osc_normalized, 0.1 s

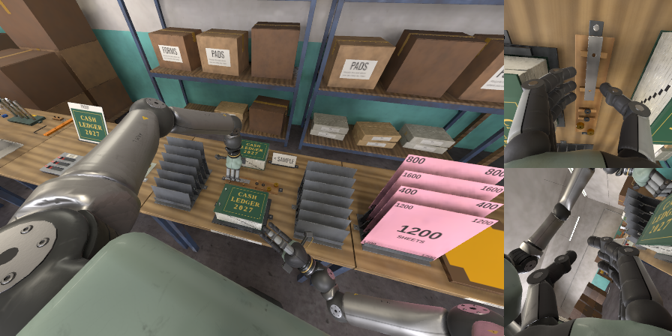R 344 69 192, 14 90 41, 42 32 -85, 32, tips 0 -27 146, 23 9 146, 0 23 147, -23 23 147. L 605 340 71, 0 1 -100, 98 17 0, 36, tips 0 28 145, 23 -26 147, 0 -26 146, -23 -26 147. Base. Camera 127 33 756, 60 27 -75, 41 -91 0

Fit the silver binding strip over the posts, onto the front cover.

[0.000, 0.000, 0.000, 0.000, 0.000, 0.000, 0.50, 0.000, 0.000, 0.000, 0.000, 0.000, 0.000, 0.000, 0.000, 0.000, 0.000, 0.000, 0.000, 0.014, 0.000, -0.073, 0.000, 0.000, 0.000, 0.43, 0.000, 0.000, 0.000, 0.000, 0.000, 0.000, 0.000, 0.000, 0.000, 0.000, 0.000, 0.000, 0.000, 0.000, 0.000]
